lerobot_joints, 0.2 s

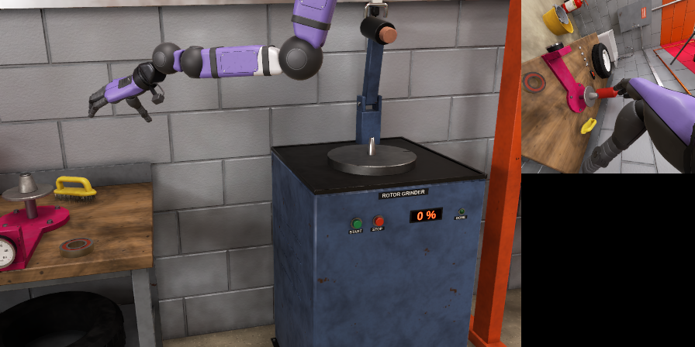R joints 27 8 89 8 -40 -45, 503 -310 1108, 11 -59 -80, 99 -1 14, 93, tips 15 -27 115, 21 120 109, 4 121 112, -13 122 109, -29 116 87. Torso joints 584. Base. Camera 395 1046 1338, -19 -94 -29, -98 20 -3
{"j1.pos": 27.4, "j2.pos": 8.0, "j3.pos": 88.6, "j4.pos": 7.9, "j5.pos": -40.3, "j6.pos": -45.1, "grip.pos": 100, "thumb_x.pos": 14.9, "thumb_y.pos": -26.9, "thumb_z.pos": 114.5, "index_x.pos": 21.2, "index_y.pos": 119.7, "index_z.pos": 109.0, "middle_x.pos": 3.9, "middle_y.pos": 121.4, "middle_z.pos": 112.3, "ring_x.pos": -12.5, "ring_y.pos": 122.0, "ring_z.pos": 109.1, "little_x.pos": -29.2, "little_y.pos": 116.1, "little_z.pos": 86.7, "t1.pos": 584.2, "forward.pos": 0.0, "left.pos": 0.0, "turn_left.pos": 0.0}

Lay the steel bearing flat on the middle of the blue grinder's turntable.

{"j1.pos": 28.2, "j2.pos": 11.1, "j3.pos": 85.3, "j4.pos": -1.4, "j5.pos": -40.1, "j6.pos": -47.0, "grip.pos": 100, "thumb_x.pos": 14.9, "thumb_y.pos": -27.0, "thumb_z.pos": 114.5, "index_x.pos": 21.2, "index_y.pos": 119.9, "index_z.pos": 109.2, "middle_x.pos": 3.8, "middle_y.pos": 120.9, "middle_z.pos": 111.9, "ring_x.pos": -12.6, "ring_y.pos": 121.9, "ring_z.pos": 109.1, "little_x.pos": -29.2, "little_y.pos": 116.3, "little_z.pos": 87.0, "t1.pos": 584.2, "forward.pos": 0.0, "left.pos": -0.2, "turn_left.pos": 0.0}
